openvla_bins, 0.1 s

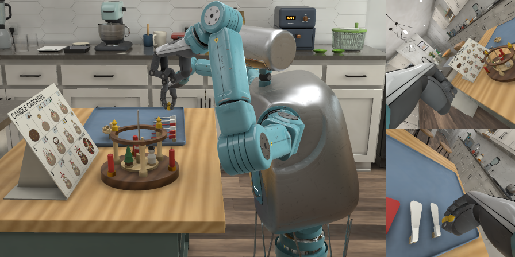R -108 -100 2191, 0 95 30, -79 -18 58, 12, tips 15 33 124, 23 60 125, 6 60 125. L -67 -99 1152, -23 89 40, 86 37 -34, 0, tips 21 -44 80, 17 -47 124, 6 -43 74. Base. Camera 626, 0 -96 -30

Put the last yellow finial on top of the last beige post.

122 128 106 128 115 124 0 128 129 128 128 128 128 128 127 127 128 128 128 128 128 128 0 128 128 128 128 128 128 128 128 128 128 128 128
